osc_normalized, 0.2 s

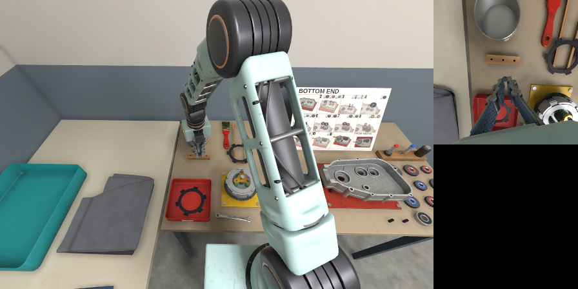R 481 222 103, 1 1 -100, 32 -95 0, 9. Base. Camera -4 137 752, 63 1 -77, 2 -100 0

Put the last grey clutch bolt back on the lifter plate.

[-0.187, -0.211, 0.109, -0.008, -0.005, -0.120, 0.92, 0.000, 0.000, 0.000]
